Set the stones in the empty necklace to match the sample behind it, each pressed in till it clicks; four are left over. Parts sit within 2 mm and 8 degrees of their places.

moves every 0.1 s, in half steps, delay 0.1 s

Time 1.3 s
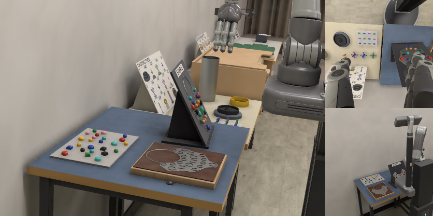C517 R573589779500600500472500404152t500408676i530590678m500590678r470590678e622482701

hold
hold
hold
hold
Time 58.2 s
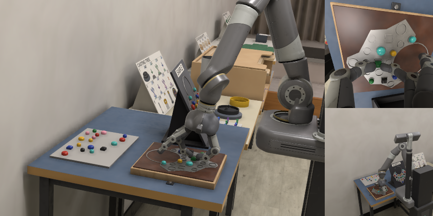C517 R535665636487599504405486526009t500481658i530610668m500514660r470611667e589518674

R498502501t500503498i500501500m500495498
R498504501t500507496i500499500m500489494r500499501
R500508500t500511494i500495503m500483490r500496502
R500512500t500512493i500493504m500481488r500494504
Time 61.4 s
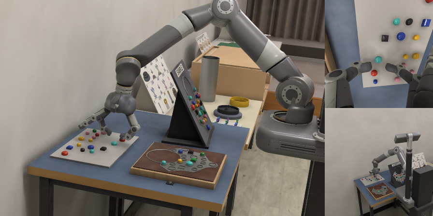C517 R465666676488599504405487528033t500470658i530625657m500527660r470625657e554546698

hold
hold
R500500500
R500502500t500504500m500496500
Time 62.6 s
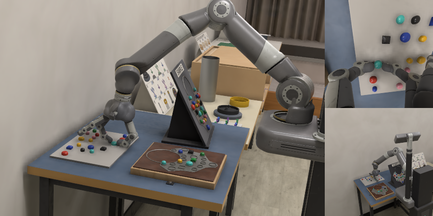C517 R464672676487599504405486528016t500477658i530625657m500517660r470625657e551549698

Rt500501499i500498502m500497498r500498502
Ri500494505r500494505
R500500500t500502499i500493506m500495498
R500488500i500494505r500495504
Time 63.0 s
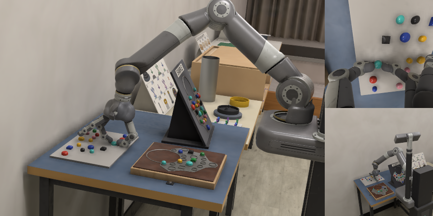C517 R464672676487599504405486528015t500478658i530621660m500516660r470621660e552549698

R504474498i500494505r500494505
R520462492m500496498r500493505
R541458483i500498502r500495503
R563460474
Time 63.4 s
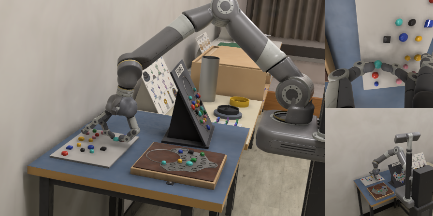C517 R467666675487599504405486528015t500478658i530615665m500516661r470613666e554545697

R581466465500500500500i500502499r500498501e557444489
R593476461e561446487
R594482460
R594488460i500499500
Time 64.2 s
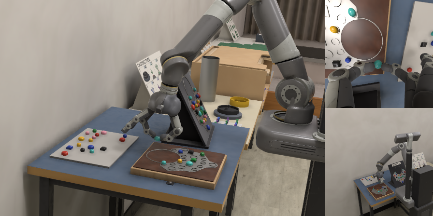C517 R506658658486599504405485528015t500478658i530613666m500516661r470611667e580524688

R594504460
R591510462e545480474
R585514463e536486479
R570520471
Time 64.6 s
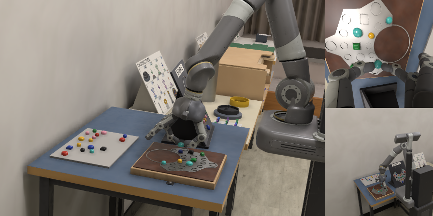C517 R527659650486599504405485528015t500478658i530611668m500516661r470611667e592517680

R553524477
R529524487
R509520495
R502512499
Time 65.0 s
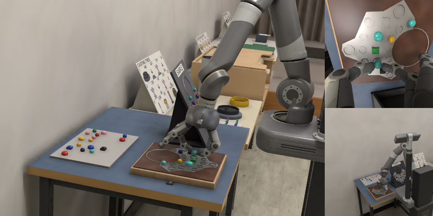C517 R536664645486599504405486528015t500478658i530610668m500516661r470611667e595516677

hold
hold
hold
hold
hold
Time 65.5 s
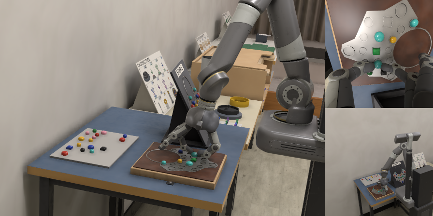C517 R536665645487599504405486528015t500478658i530610668m500516661r470611667e593517677

R498502501t500505498i500501499m500491495
R496506502t500509496i500498501m500485491r500498502
R498510501t500512494i500495503m500480488r500493504
R500512500i500492505r500492505
R500514500497500495500t500513493i500492505m500479487r500492505
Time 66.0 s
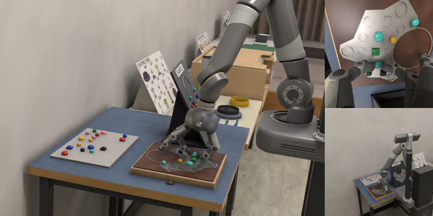C517 R536666645487599504405486528015t500478658i530609669m500516661r470609669e591518677

R498520501497500490500t500513494i500492504r500492504
R498520501498500492500m500479488
Ri500495502r500495502
Ri500494503r500494503
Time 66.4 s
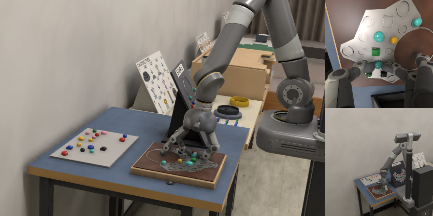C517 R536667645491600502404491528015t500478657i530601673m500516660r470601673e588519680

hold
R500516500t500510496i500496502m500484492r500496502
R498506501t500503499i500499500m500494498r500499500
R496492502t500499500i500501500m500501500r500501500
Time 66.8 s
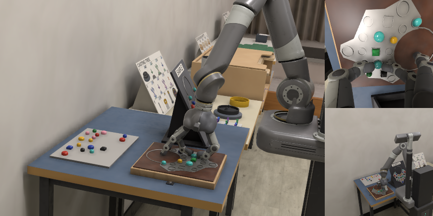C517 R536667645491600502405490528015t500478657i530599674m500516660r470600674e588519679

R478476505t500498500m500502500
R454462510500500500500t500497499m500505500
R421464516501500502500t500499498i500501499m500506500r500501499
R404474518t500499499i500512492m500506500r500512492
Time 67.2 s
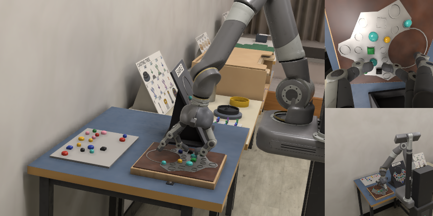C517 R531662647491600503405491528020t500475658i530601674m500518660r470601674e590518680

R397482519501500502500t500499500i500516490r500516490
R396488520i500518488r500518488e443530529
R396492520t500500501i500512491r500512491
R394496521502500504500i500508494m500501500r500508494
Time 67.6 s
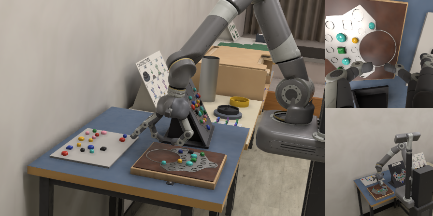C517 R509658651490600503405490528026t500473657i530616664m500523660r470616664e580524686

R396498520i500505496
R397502519500500504500r500503498
R397506522500500504500
R397510519e440552511
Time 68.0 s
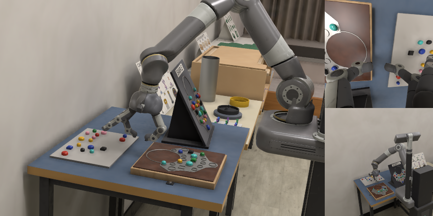C517 R486657655489599503405489528027t500473658i530625657m500524660r470624657e566533690

R401516517502500504500r500501499e438558507
R405522517
R424528514500500504500
R446532510500500504500
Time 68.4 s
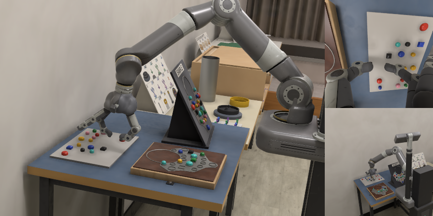C517 R464661660489599504405488528027t500474658i530624657m500524660r470623659e552546691

R471528506
R487520500
R497510499
hold
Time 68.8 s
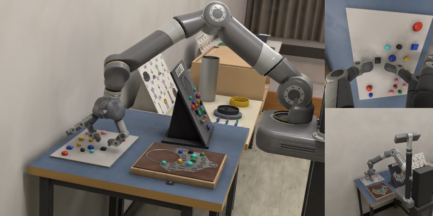C517 R456667661488599504405487528027t500474658i530624657m500524660r470623659e546553690

hold
hold
R499512498t500504500m500496500
R497522499500502500500t500505500m500495500
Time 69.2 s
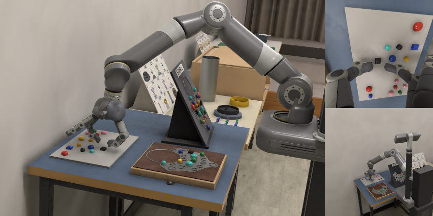C517 R456667661487599504405486528027t500474658i530624657m500524660r470623659e546553690

R497522499t500505500m500495500
R500514500t500504500m500495500
Rt500503500m500495500
Rt500503500m500495500
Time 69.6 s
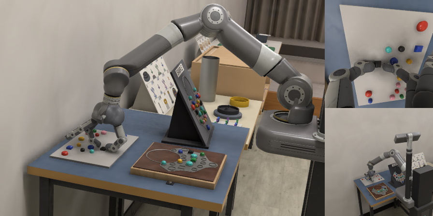C517 R456671661487599504405486529017t500479658i530624657m500519660r470623659e545555690

Rt500504500m500495500
Rt500504500m500495500
Rt500501500m500499500
R500502500t500501498i500499501m500497498r500500499
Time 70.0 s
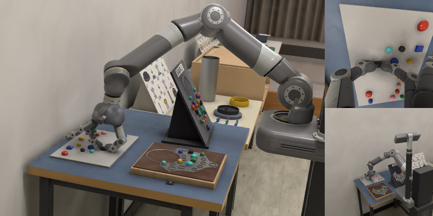C517 R456672661487599504405486529010t500481659i530624657m500514661r470623659e545555690

Ri500496503r500498502
Rt500502498i500495504m500495498r500497503
R500494500i500495504r500498502
R502482499t500503499i500493505r500498502
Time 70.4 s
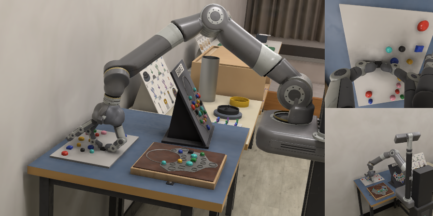C517 R456672661487599504405486529010t500481658i530620661m500514660r470620661e545555690

R511468495i500493505m500496498
R528458484i500494504r500498501
R551456472
R572462461500498500500i500497502r500498501e546446494
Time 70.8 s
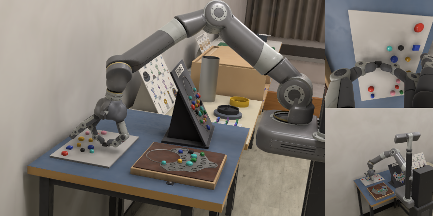C517 R458666659487599504405486529009t500481658i530613666m500514661r470617664e548550689

R583470452r500495503e549446490
R587478451e548450484
R590486447e546454481
R591490449e545458479
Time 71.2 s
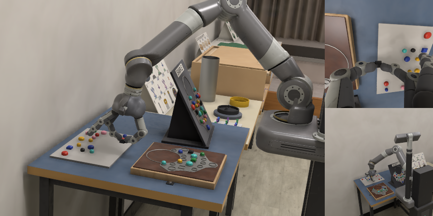C517 R476659650486599504405485528009t500481658i530611668m500514661r470612666e559538687

R591492449e544462477
R591496449e542466476
R591500449499498498500e539470475
R591504449e538474474
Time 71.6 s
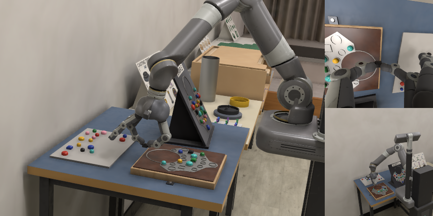C517 R496657638486599504405485528009t500481658i530610668m500514661r470612667e569529681

R591508449e534478474
R587512451
R575516457
R559520465
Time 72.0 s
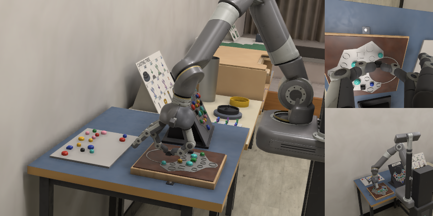C517 R516659627486599504405485528009t500481658i530610668m500514661r470612667e577523675

R538522478
R518522491
R506518499
R500508500500498500500
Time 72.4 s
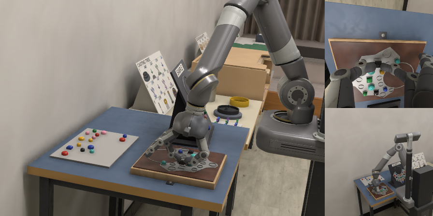C517 R525664622486599504405486528009t500481658i530610668m500514661r470612667e578523671

hold
hold
hold
R500502500t500505497i500501500m500491495
R500506500500502500500t500509495i500498501m500485491r500497502
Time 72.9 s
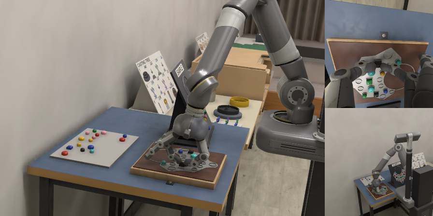C517 R525665622486599504405486527009t500481658i530610668m500514661r470612667e577524671

R500510500t500513493i500493504m500480487r500494504
R498512501499500498500i500492505r500492505
R498518501499500494500i500492505r500492505
R498522501497500490500i500492504r500492505
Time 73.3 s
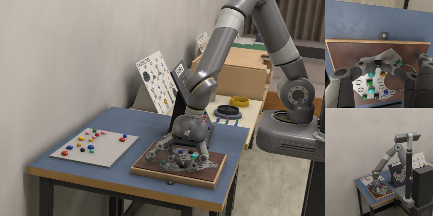C517 R525666622487599503405487527009t500482658i530604672m500514660r470605671e576524671

R497522499m500480489r500492504
R498520501498500496500i500495502
hold
Ri500497501r500497501
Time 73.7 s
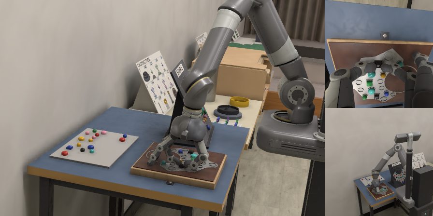C517 R525666622491600502404491528010t500481657i530597675m500515659r470598675e573526672

R498518501t500509496i500498501m500484493r500498501
R498508501t500503499i500500501m500494498r500499500
R496494502t500499500i500501500m500501500r500501500
R488480515500500500500t500498500m500502500
R474466532t500496500m500504500
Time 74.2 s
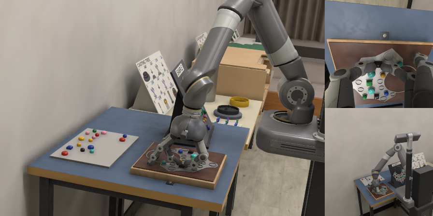C517 R525666622492600502404491528009t500481658i530597676m500514659r470597675e574525673

R456464554t500495499i500505497m500508500r500505498
R445474569500500500500t500492500i500516491m500511500r500515491e504500538
R439484574501500502500i500516490m500509501r500516490e496506540
R438488577i500516489r500515490
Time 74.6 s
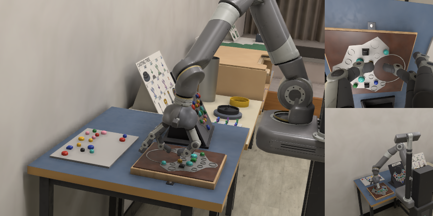C517 R516659632491600502404491528023t500475657i530603672m500521659r470604672e577524679

R440490576i500513490r500513490
R440494576501502502500i500510492r500509493
R438498577i500506495r500506495
R437500575502500504500
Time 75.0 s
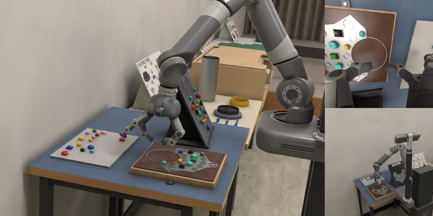C517 R502657649490599502405490528032t500471657i530621660m500526660r470622660e575526687

R437502575i500502499r500501499
R438504577
R438508577e475528538
R440512576502500504500r500502498e473532539
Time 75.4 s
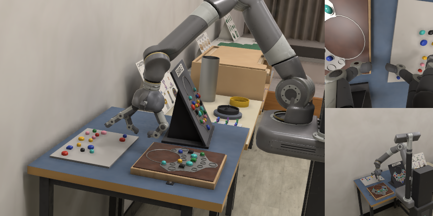C517 R489657666489599503405489528032t500471657i530625657m500527660r470624658e570531694

R441518573
R444522567
R456528554502502504500
R470530538
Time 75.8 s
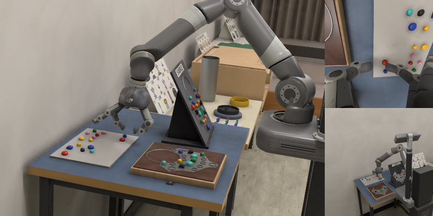C517 R476661682488599503405488528032t500471657i530625657m500527660r470623658e563539702

R483526520
R493520508
R499510503
hold
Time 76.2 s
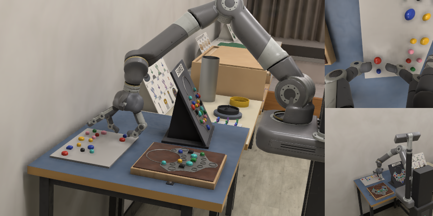C517 R471667688487599504405486528032t500471657i530625657m500527660r470623658e560543704

R500500500
hold
R500502500t500504500m500496500r500502498
R499512498t500505500m500495500
R499524498m500495500
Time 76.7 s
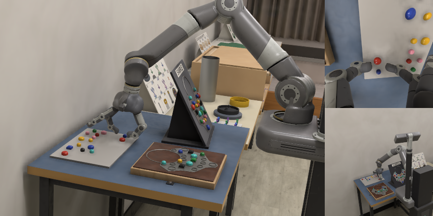C517 R471667688487599504405486528031t500472657i530625657m500526660r470623659e559543704

R497524499t500503500m500495500r500502498
R500516500t500503500m500495500
R500506500t500503500m500495500
Rt500503500m500495500
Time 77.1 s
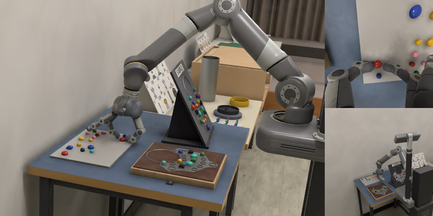C517 R471672688487599504405486528020t500476658i530625657m500519660r470622659e557545704

Rt500504500m500495500
Rt500499500m500499500
Rt500501499i500498501m500497498r500501499
Ri500496504r500499501
Rt500502499i500493506m500496498r500497502
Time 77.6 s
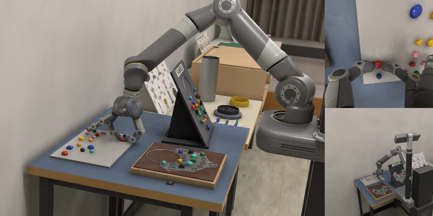C517 R471672688487599504405486528015t500478658i530624658m500516661r470621660e557545704

R502488499i500492506r500497502
R504476498500498500500i500494504r500498502
R515462490500494500500i500496503r500494504
R533456481500490500500i500496503
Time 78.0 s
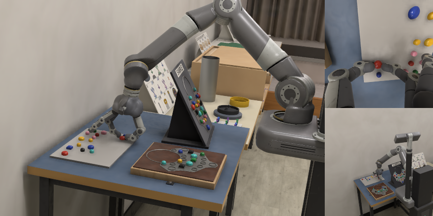C517 R471670687486599504405486528015t500478658i530615665m500516660r470618663e559544704

R556458469500484500500
R574464460499476498500i500497502r500497502e557454498
R584472457499474498500e559456497
R588482457499474498500e561456491
